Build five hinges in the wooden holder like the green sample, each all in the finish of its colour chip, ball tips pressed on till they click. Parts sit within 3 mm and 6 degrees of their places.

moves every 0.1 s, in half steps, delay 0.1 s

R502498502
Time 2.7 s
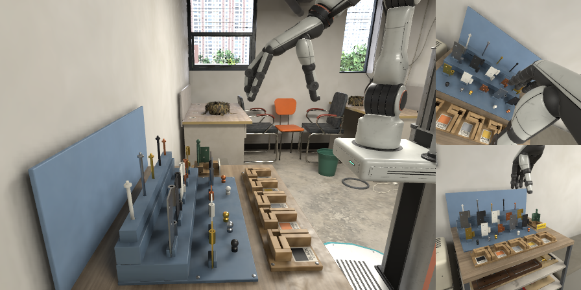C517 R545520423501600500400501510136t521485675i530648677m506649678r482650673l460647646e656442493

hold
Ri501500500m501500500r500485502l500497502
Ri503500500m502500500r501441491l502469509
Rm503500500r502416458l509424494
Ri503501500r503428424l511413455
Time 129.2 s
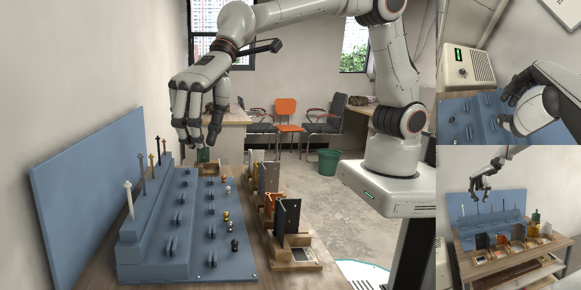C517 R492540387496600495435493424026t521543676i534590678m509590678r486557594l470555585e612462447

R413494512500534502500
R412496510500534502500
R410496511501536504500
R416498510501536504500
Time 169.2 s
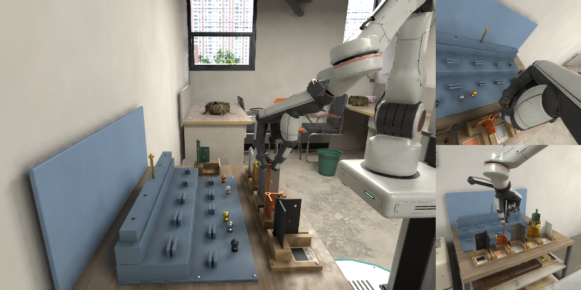C517 R536561405492600503428493568002t522555676i533580678m508578678r486560579l469560572e637454448

R502508502
R502506502
Rt500513496i498491497m500495498r499501500
hold
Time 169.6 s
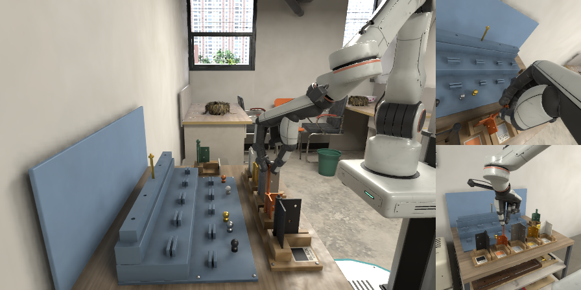C517 R536563405493600503427493568002t522555676i533580678m508578678r486560579l469560572e637455447

R502500502
hold
hold
R502518502
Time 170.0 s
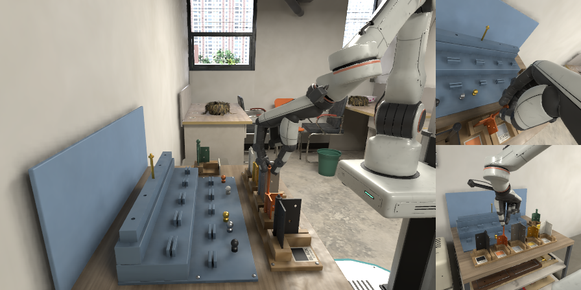C517 R536563405493600503428493569002t521555677i533579678m508579678r485561580l469560572e637455447

R502540502
R502554502
R500552502
R500546502
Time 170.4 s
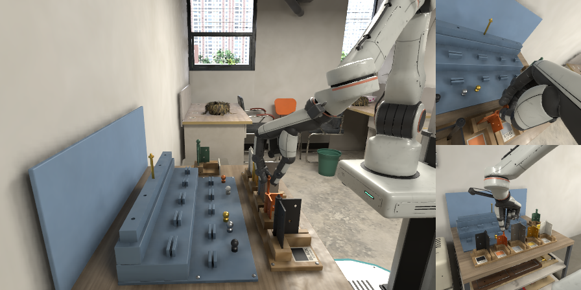C517 R536572405493600503428493569002t521555677i533579678m508579678r485561580l469560572e634455444

R502538502
R502526502
R502518502
hold
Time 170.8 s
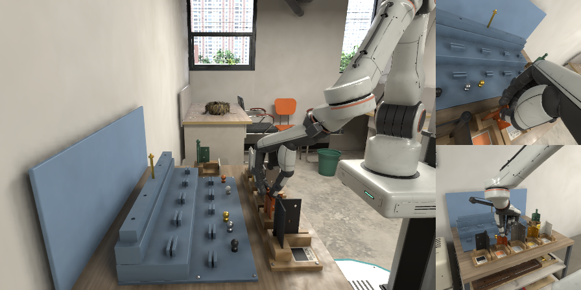C517 R536580405493600503428492569002t521555677i533579678m508579678r485561580l469560572e630457441

R502502502
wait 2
Rt501507498i499496499m500497499
R500500502t501500500i500499500m500499500
Rt500499500i500501500m500501500
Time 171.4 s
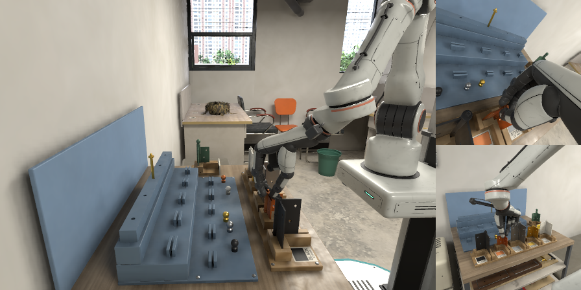C517 R536581405492600503428492569002t521555677i533579678m508578678r485561580l469560572e630457441

Rt500498500i500502500m500502500
R502500502t500498500i500503500m500503500
R502494502t500498500i500503500m500504500
R500470502500498500500t500491500i500509500m500510500r500497504l501497503
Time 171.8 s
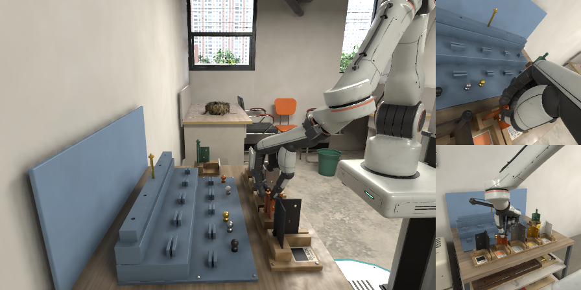C517 R536581406492600503428492569007t521552677i534581678m508580678r485561580l469560572e629457440

R493446503500494500500t500491500i500510500m500510500r501495505l500498504
R468438507500480498500i500506500m501507500r500498508l501497508
R438444513498468498500r500499505l500500505
R417458517498464498500r500500504l501499503
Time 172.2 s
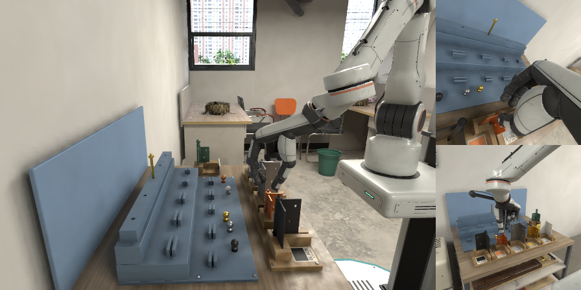C517 R533572406493600503423493563026t521543677i534591678m508591678r486557585l469557577e633455445

R408468519498462500500r500500503l501500502
R402472518500462502500r500500503l501500502
R402472518500462502500r500500503l500500502
R402472516498462502500r500500503l500500502
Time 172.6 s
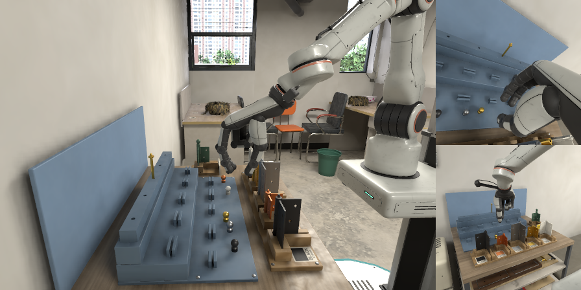C517 R514565409495600500408495539027t521543677i534590678m509591678r486557590l470556581e630456447

R402472518498462502500r500500503l500500502
R406472518497464503500l501500502
R410474517497466503500l501499501
R415474516497468503500l501499501
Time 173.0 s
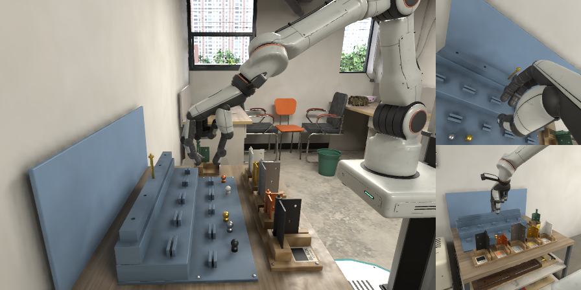C517 R493559411497600498401497512027t521543677i534590678m509591678r486557593l469556584e619459447

R417476515497470503500
R417476515498470502500
R415476516498468502500
R417480517498466502500
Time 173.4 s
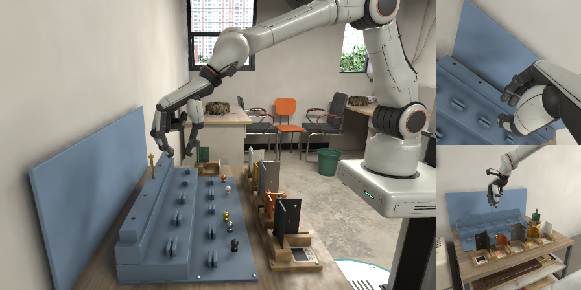C517 R474554414498600497401498488027t521543677i534590678m509591678r486557594l470555584e606465448

R428496513496468501500
R441516510496474501500m500499500
R468534505498484502500
R491540502
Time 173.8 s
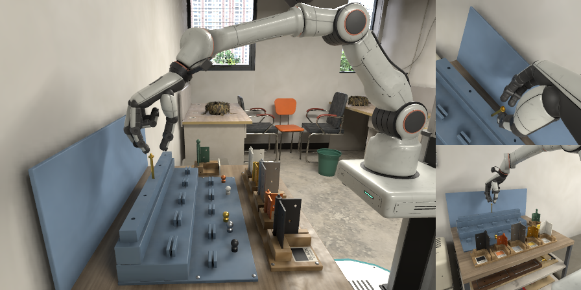C517 R458553417500600496406498465027t521543677i534590678m509591678r486557594l470555584e590476450

R502526498
R502508500498502502500
R502498500
hold
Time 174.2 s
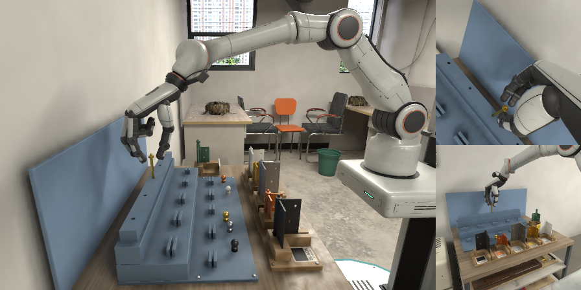C517 R457559417499600495407497463026t521543677i534590678m509590678r486557594l470555584e588478450

Rt501504500i500496500m500497500
R504498501500500502500t501506500i500495500m500495500
Ri500494500m500495500
R506496501t500505500i500494500m500495500
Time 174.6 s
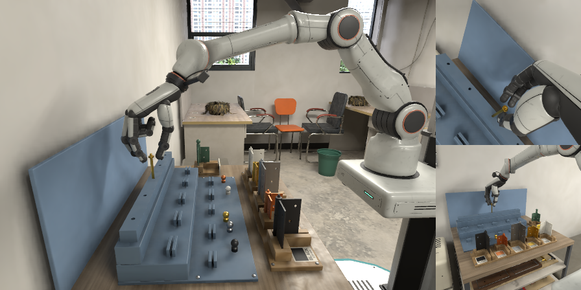C517 R457559417499600495407497463023t521544677i534588678m509588678r486557594l470555584e588477450

R506496501500500502500t500505500i500494500m500495500
Rt500505500i500494500m500495500
Rt500505500i500494500m500495500
Rt500501500i500494500m500498500
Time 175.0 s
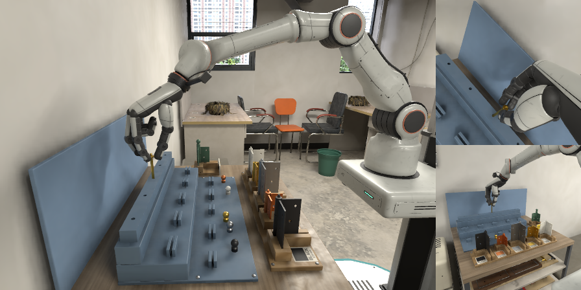C517 R458559417497600494407496463008t522552677i534580678m509581678r486557594l470555584e589476450

Rt500505498i499498499m500498499
Rt501511496i499497498m499496498r500501496l500501497
Rt501517494i498495497m499494496r500500496l501500496
Rt501513496m499494497r500500496l501501496
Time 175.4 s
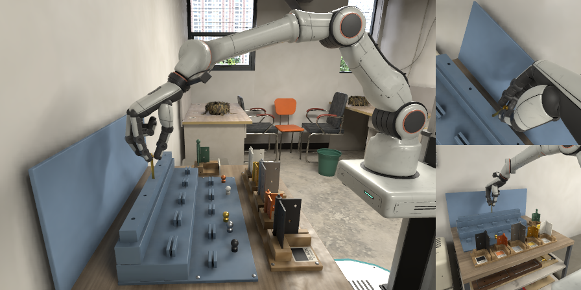C517 R458559417498600494407496463005t522553677i534578678m509580678r486557593l470556584e589476450

Rt501512496m500493497r500500496l501501496
Rr500500496
R502496502t501513496r500501496l500501497
R502488502i499493497r500501496l500501497
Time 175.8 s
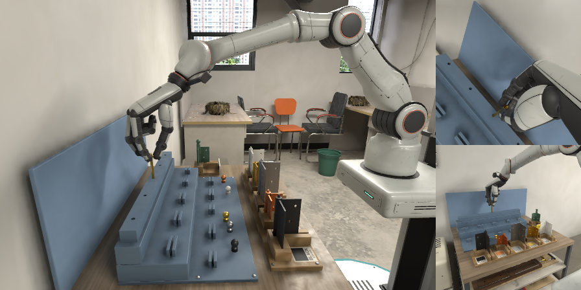C517 R458559417498600494407496463003t521554676i534578678m509580678r486557588l470557579e589476450

R502480502r500501496l500501497
R502470502r499501496l500501497
R502462502t501514496r499501496l500501497
R507452506500506500500m499493497r499501497
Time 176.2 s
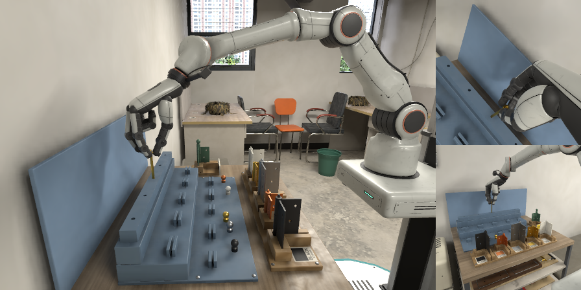C517 R457555417498600494407496463003t521554676i534577677m509580678r486558583l470558575e590476451

R520452511500514500500
R550464523500524500500r500502499
R578480537502532500500
R591492544502534500500
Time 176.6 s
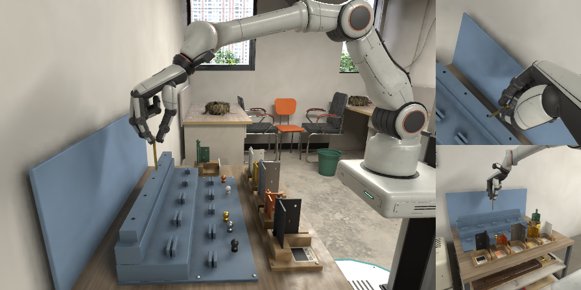C517 R462547419497600494404495473002t521555676i535578678m508579678r486559580l469559573e597470451

R593496545502534498500
R594500547503536497500
R592500547504536499500
R592500547505534497500
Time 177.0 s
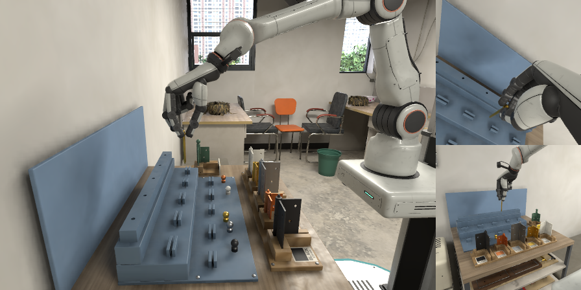C517 R479546428495600495400495496002t521555676i535578678m508579678r486560580l469559573e618459453

R593500545505534497500
R592500547505536497500
R592500547505536497500t502513496i497492498r499501499
R593500545503536497500
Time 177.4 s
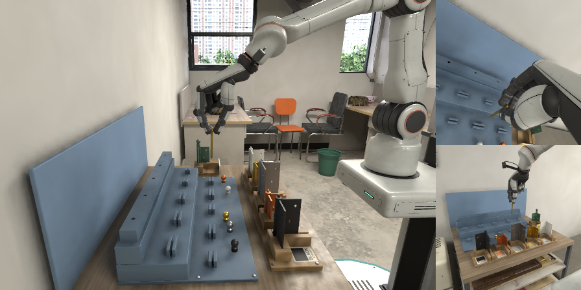C517 R501546439493600498404494526002t521555676i535578678m508579678r486560580l469559573e636454455

R593500545503536497500
R590502546503536497500
R586502545503534495500
R574502538503528495500
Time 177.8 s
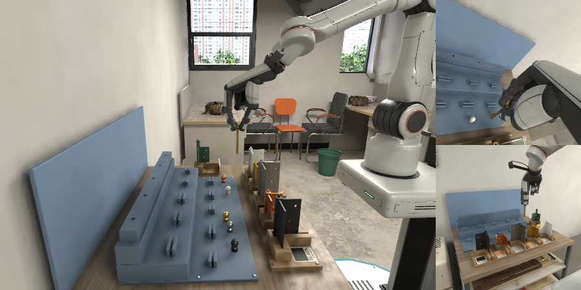C517 R521546449493600501414493551002t521555676i534578679m508579678r485561579l469559573e653453459

R559506529503524497500
R539518519503520497500
R522528511503514497500
R509522506503508497500
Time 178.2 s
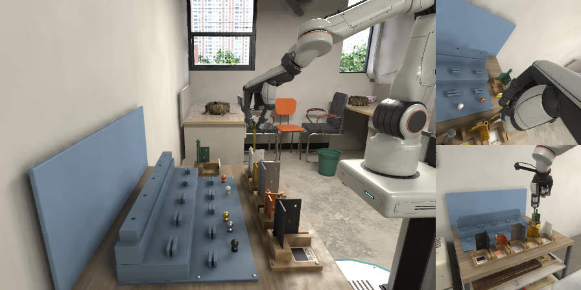C517 R534547455493600503425493566002t521555676i534578679m508579678r485561579l469559573e661454461

hold
hold
hold
R500506500
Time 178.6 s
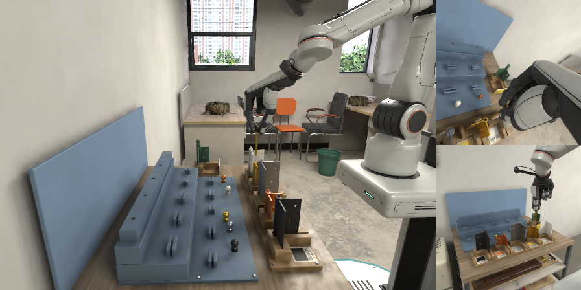C517 R535550456495600504427493568002t521555676i534578679m508579678r485561579l469559573e660454461

R500512498498500502500
R500516498495500503500
R500514500t502512496i498491496
R502514500
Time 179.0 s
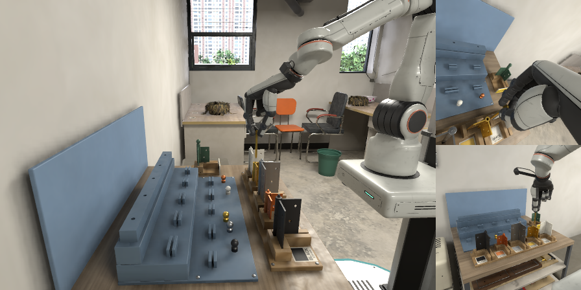C517 R534552456494600503427494568002t521555676i534578679m508579678r485561579l469559573e659454461

R502512500500500502500
R500510502
R500508502
R502508500
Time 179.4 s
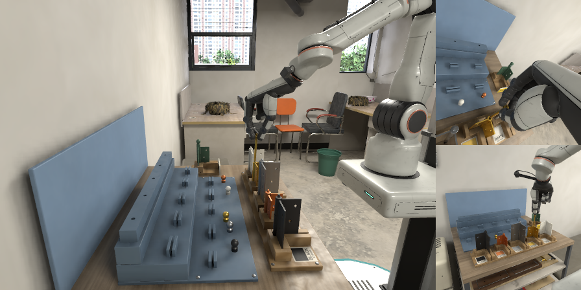C517 R534555456493600502427494568002t521555676i534577678m508579677r485561579l469559573e659454461

R502506500
hold
hold
hold
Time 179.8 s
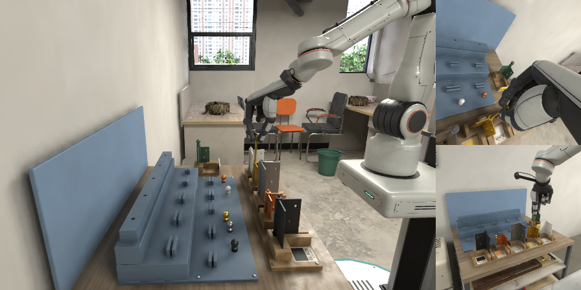C517 R534557456493600502427494569002t521555676i534577678m508579677r485561579l469559573e658454460

R500516500
R500536500
R502548500
R502548502
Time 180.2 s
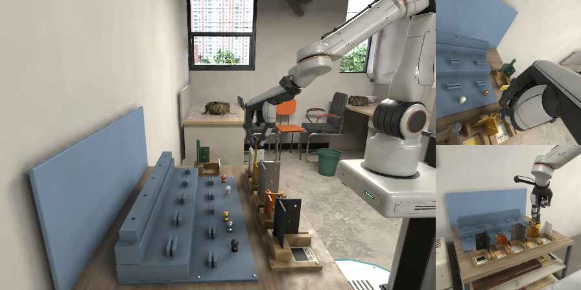C517 R534561455493600502428494569002t521555676i534578678m508579677r485561579l469559573e656453460

R502550502
R502550500
R502540500
R502530500
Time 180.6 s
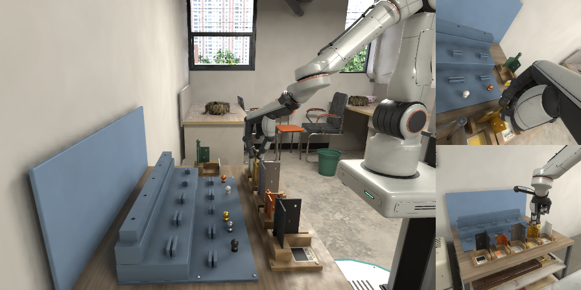C517 R535573456493600502428494569002t521555676i534578678m508579677r485561579l469559573e650453458

R500520502
R502516502
R502508500
hold
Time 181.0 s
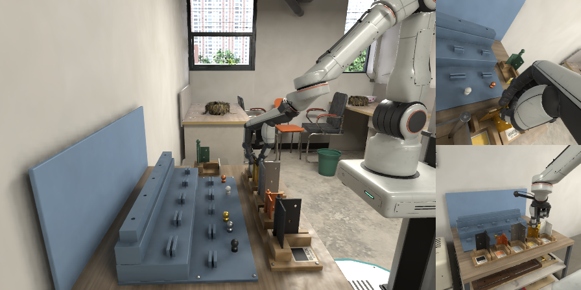C517 R535577456493600502427493569002t521555676i534577678m508578677r485561579l469559573e646453457

R502502502
hold
Rt501510497i498494498m500496498
R502500500t500503499i499498499m500499499
Rt500499500i500501500m500501500l500500501
R502500500t500499500i500501500m500501500l500500501
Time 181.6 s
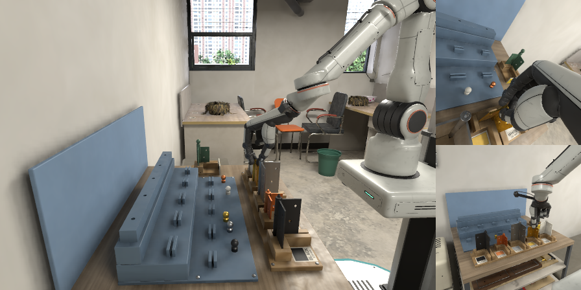C517 R535577455493600502428493569003t521554676i534578678m508579677r485561579l469559573e646453457

Rt500498500i500502500m500502500l501500500
Rt500498500i500502500m500503500l501500500
R502496500t500494500i500506500m500506500r500499502l501499501
R502476502500498500500t500489500i500513500m500513500l500499502
R500458502500494500500t500485500i501518499m501517500r501497508l501497508
R497456503500482500500t500486500i500515500r500498506l501499505
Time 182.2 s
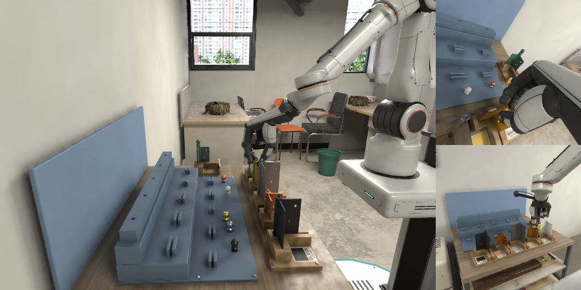C517 R535576456493600502427493568017t521548676i534586678m508586677r485560581l469558574e648453458

R493470505500470500500i500507500l501499503
R488480508500464500500r500500503l501500502
R482488508500464500500r500500503l500500502
R477496509500464502500l500500502
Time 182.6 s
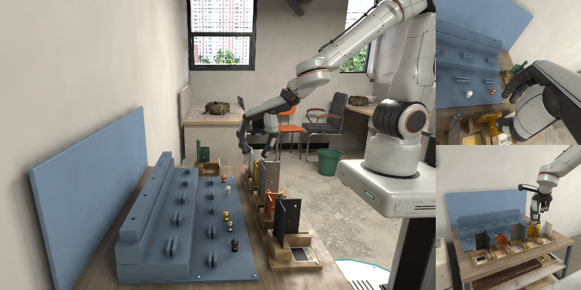C517 R533569456493600501415493553044t521534676i534600678m509600677r486558587l469557579e655453459

R477502511500466502500r500500503l500500502
R479504510500470502500r500500503l501500502
R482502508500472502500r500500503l501500502
R484502509500476502500r500500502
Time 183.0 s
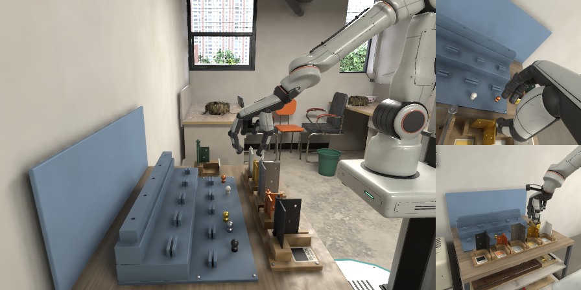C517 R528569458493600499405493529045t521534676i534599678m509600677r486558591l469556582e654453458

R488502510500480502500r500499502l500499501
R488502508500484502500
R490502508500486502500l501499501
R490502506500486500500
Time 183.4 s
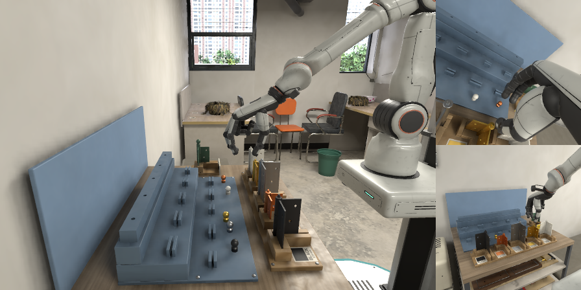C517 R525569459492600498401493514045t521534676i534599678m509600677r486557594l469556584e651453458

R492502507500484500500
R490502506500482500500
R489502506500482502500
R489502506500482502500
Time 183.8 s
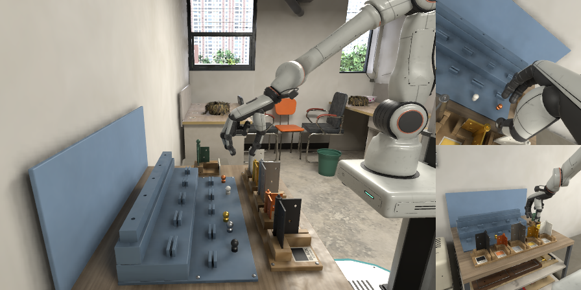C517 R523570460493600497400493502045t521534676i534599678m509600677r486557594l470555585e647453458

R489504506500480500500
R482504506500474500500
R477506509500468502500
R477508511500466502500
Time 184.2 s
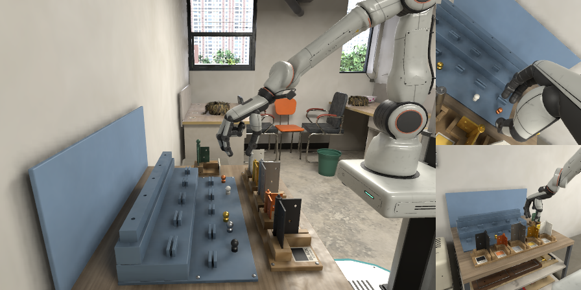C517 R519571461493600497401493485045t521534676i534599678m509600677r486557594l470555585e641453459

R479510510500464502500
R479512510500464502500
R479514512500464500500
R479516510500464500500
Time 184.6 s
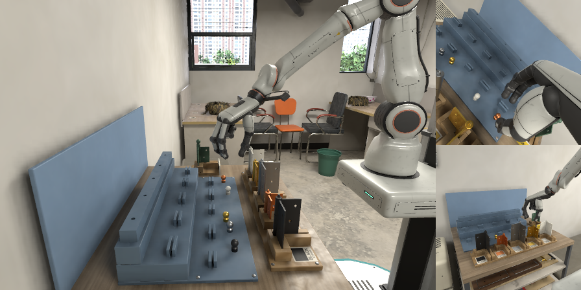C517 R514573463493600495409492460045t521534676i534599678m509600677r486557594l470555585e630455463

R484518509500464500500
R486520507500464500500
R486522507498464500500
R489524506498464500500
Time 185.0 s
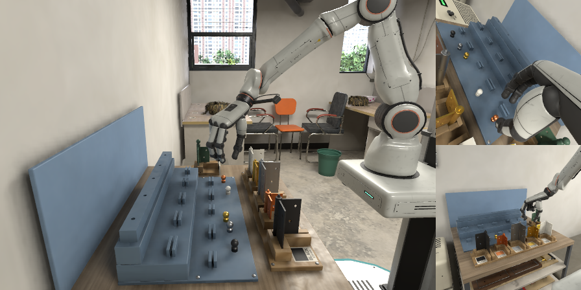C517 R510577465494600494423492436045t521534676i534599678m509600677r486557594l470555585e618459468

R490524506500464502500
R493526505500464502500
R495526503500466500500
R497526503500466498500
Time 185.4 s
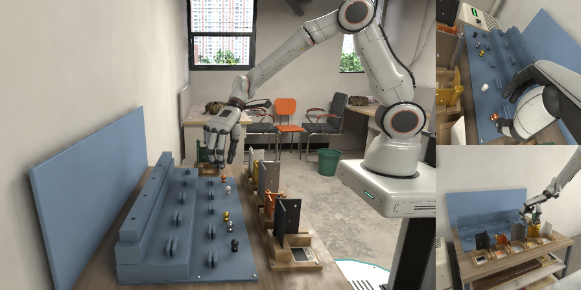C517 R508583466495600492444491418045t521534676i534599678m509600677r486557594l470555585e607465473

R498522502500468500500
R500524500500474500500
R500522500500480500500
R502514500
